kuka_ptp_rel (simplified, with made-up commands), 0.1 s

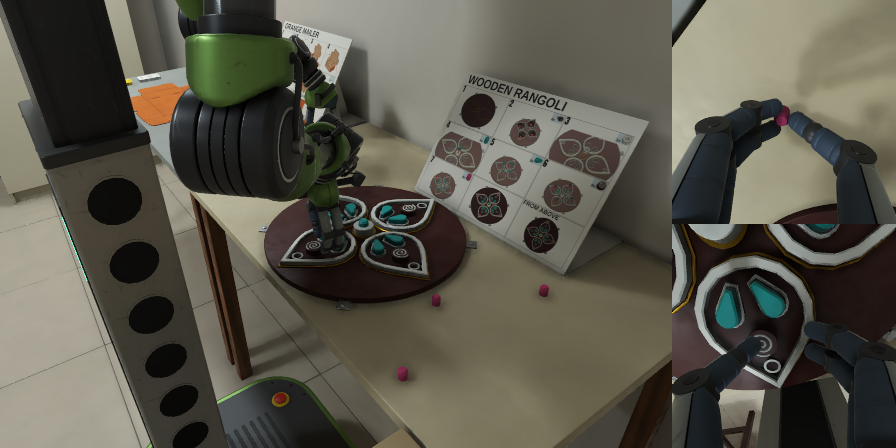R joints -42 -27 100 34 -45 123, 229 -27 59, 0 0 -100, -17 -99 0, 40, tips 0 -30 146, 12 27 146, -12 27 147. L joints 33 16 57 42 -69 87, 511 416 54, 0 0 -100, 70 -72 0, 5, tips 0 13 145, 12 -10 146, -12 -10 147. Torso joints 807. Base. Camera -180 -726 598, 45 72 -53, 83 -56 -5

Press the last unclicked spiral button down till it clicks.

R: PTP_REL {A1 5.91, A2 1.55, A3 -0.72, A4 1.28, A5 -3.31, A6 -3.74}
R: GRIP(38.1)
L: PTP_REL {A1 -1.67, A2 -4.04, A3 5.72, A4 -0.42, A5 -0.22, A6 2.46}
L: GRIP(0.0)
